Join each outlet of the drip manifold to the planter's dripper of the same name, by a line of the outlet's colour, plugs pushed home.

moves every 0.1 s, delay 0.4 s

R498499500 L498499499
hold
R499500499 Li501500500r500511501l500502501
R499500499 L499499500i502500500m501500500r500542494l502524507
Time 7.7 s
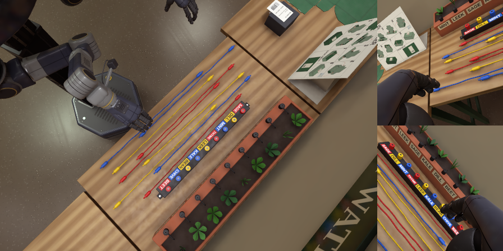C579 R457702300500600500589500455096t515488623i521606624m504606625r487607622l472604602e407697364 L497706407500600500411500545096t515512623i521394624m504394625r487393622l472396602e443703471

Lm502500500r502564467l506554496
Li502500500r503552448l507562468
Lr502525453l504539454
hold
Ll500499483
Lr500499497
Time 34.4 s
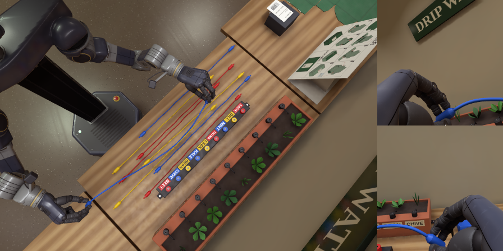C579 R415709221571570510538474411009t514535624i524559625m507558625r490543556l478542551e329748238 L522701315557567452435573524009t515466624i524442625m506442625r490457556l478458551e451752380

hold
R504494495502501497500 L504497491496500500500
R510489488504503494500 L511494480492499500500
R518486478506505491500 L518492467488498501500
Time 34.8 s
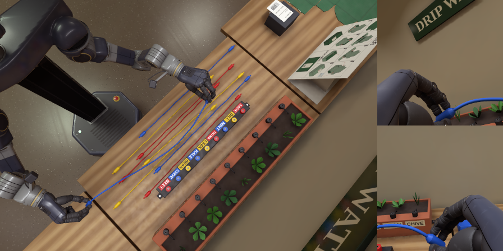C579 R415709221570570510538474411009t514535624i524559625m507558625r490543556l478542551e329748238 L523701315557567452435573524009t515466624i524442625m506442625r490457556l478458551e451752380

R524485471508507489500 L521492457484498502500
R526487468509509488500 L520494451482498504500
R527490467508510488500e516496499 L516496448481498506500
R529492467507510488500e517496500 L509498446480497507500t504481493i498510496
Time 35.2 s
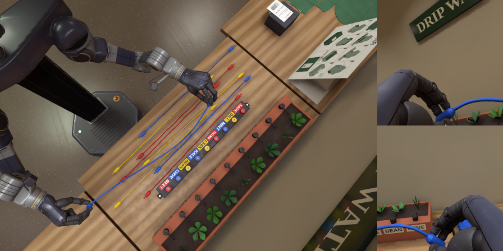C579 R419706217575565511534476409009t514535624i524559625m507558625r490543556l478542551e332747237 L526699309557563447435574517009t515466624i524442625m506442625r490457556l478458551e453751374

R530494468507511488500e520497502 L500502445480497509500
R531497470506512488500e523497503 L489507446481497510500
R533498472505512488500t503519493e525497505 L480511449481496511500
R535502476504513487500e527498509 L471516455480496512500
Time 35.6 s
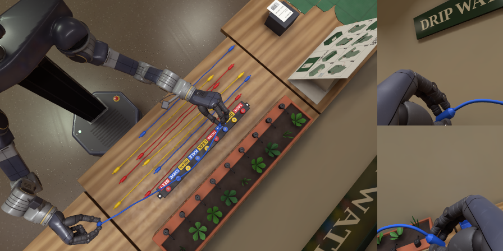C579 R432700202586550507518483403009t514535624i524559625m507558625r490543556l478542551e340744236 L534697286554551433428570495009t515466624i524442625m506442625r490457556l478458551e455749356

R537507483504513487500 L464519461479496512500
R537516495503513489500 L462523466479495512500e470510479
R536523505502512490500 L461527469479495512500e472509484
R535527511501510491500 L461533474480495512500e471511490
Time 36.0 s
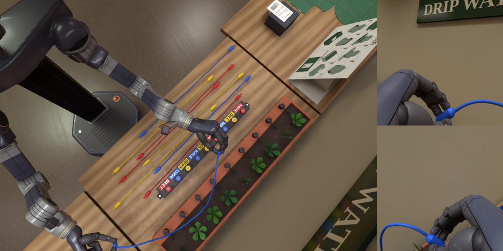C579 R447698188594534496499491400009t515534624i524559625m507558625r490543556l478542551e351743238 L528701261550539422419552474009t515466624i524442625m506442625r490457556l478458551e446751339

R534529513500508493500 L462538481482495511500e472512497
R531531512500506494500 L465543491485496508500e475514508
R528533510500504496500 L470547498488498506500
R521537507500503498500 L476550502492499504500
